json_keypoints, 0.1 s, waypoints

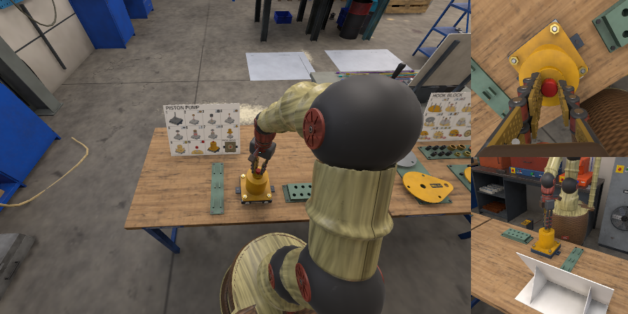R 430 -125 1039, -1 0 -100, -82 -57 1, 22. Base. Camera 44 160 1737, 56 -25 -79, -40 -92 0
{"arm": {"points": [430.4, -125.0, 1159.3, 446.9, -112.9, 1039.2, 412.2, -137.2, 1039.4]}, "base": [0.0, 0.0, 0.000]}

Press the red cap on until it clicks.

{"arm": {"points": [429.5, -124.9, 1149.5, 442.8, -115.8, 1029.4, 415.9, -134.4, 1029.5]}, "base": [0.0, -0.2, 0.000]}
